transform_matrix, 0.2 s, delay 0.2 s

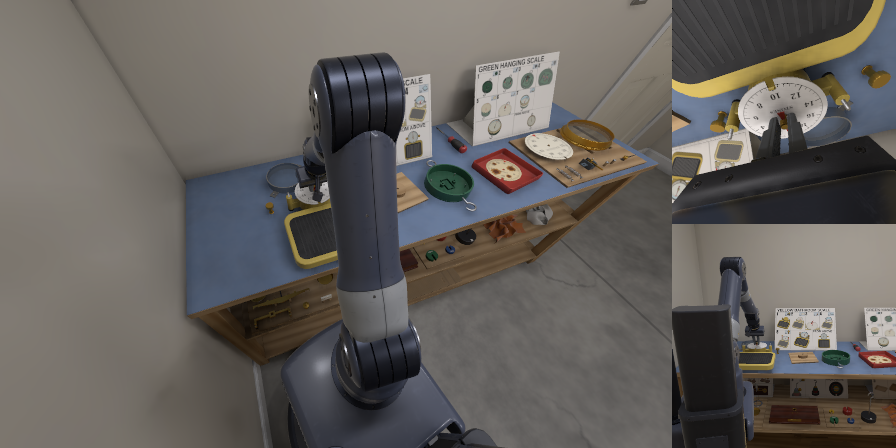R 568 -135 84, 41 -8 -91, 18 98 -1, 13. Base. Camera 4 115 675, 53 -31 -79, -51 -86 0
matrix: -0.895 0.180 0.408 0.568 0.159 0.984 -0.085 -0.135 -0.416 -0.011 -0.909 0.084; gripper: 0.013
base: 0.000 0.000 0.000

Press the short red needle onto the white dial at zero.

matrix: -0.900 0.180 0.398 0.568 0.160 0.984 -0.082 -0.136 -0.407 -0.010 -0.914 0.082; gripper: 0.000
